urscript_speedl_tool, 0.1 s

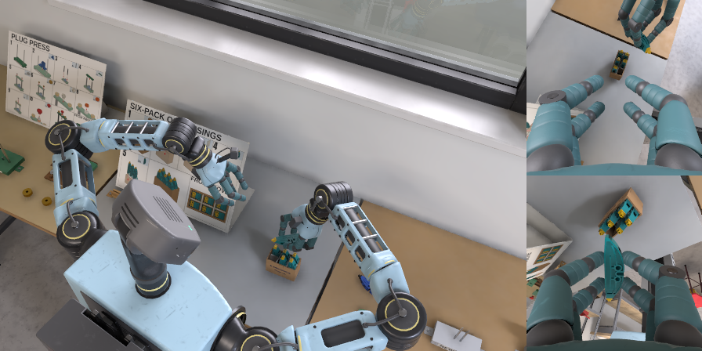R 94 1088 697, -38 92 8, 34 22 -91, 16, tips 18 -16 130, 19 15 130, -19 14 131, -19 -18 131. L -47 1004 777, 59 79 -14, -9 -11 -99, 24, tips 19 20 131, 19 -20 131, -19 -20 131, -19 20 131. Base. Camera 1290, 2 77 64, 100 -2 0

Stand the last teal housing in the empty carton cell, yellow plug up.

speedl(in_tool([-0.187, -0.168, -0.037, 0.23, -0.73, 1.26]), a=5) # right
rq_move(253) # right
set_thumb([0.000, 0.000, 0.000]) # right
set_index([0.000, 0.000, 0.000]) # right
set_middle([0.000, 0.000, 0.000]) # right
set_ring([0.000, 0.000, 0.000]) # right
speedl(in_tool([0.012, -0.009, -0.006, -0.01, 0.27, 0.35]), a=5) # left
rq_move(200) # left
set_thumb([0.000, 0.000, 0.000]) # left
set_index([0.000, 0.000, 0.000]) # left
set_middle([0.000, 0.000, 0.000]) # left
set_ring([0.000, 0.000, 0.000]) # left
set_base([0.000, 0.000, 0.00])
